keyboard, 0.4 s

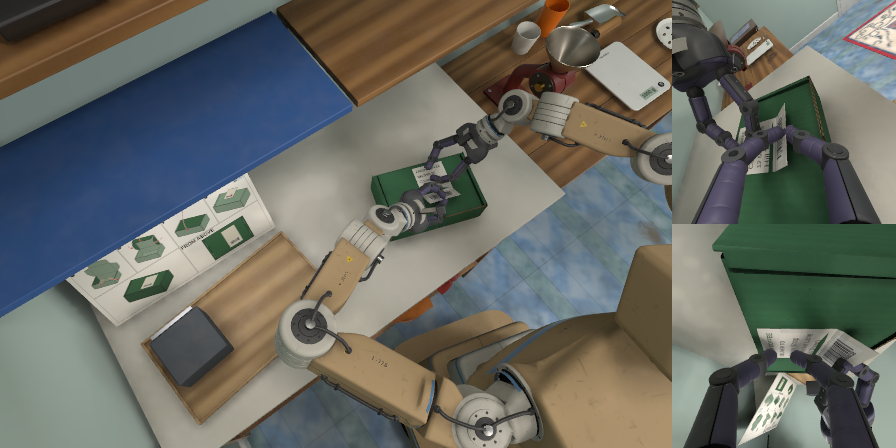R 232 936 519, -61 77 -19, 30 0 -95, 15, tips 0 -16 147, 0 15 147. L 246 933 444, 69 52 51, 26 47 -84, 0, tips 0 7 146, 0 -7 146. Base. Camera 1874, 0 93 38, 100 0 0

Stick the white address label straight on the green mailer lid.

R> d3 f11 s8 x1 thumb 0 1 0 L> thumb 0 2 0 index 0 -3 1
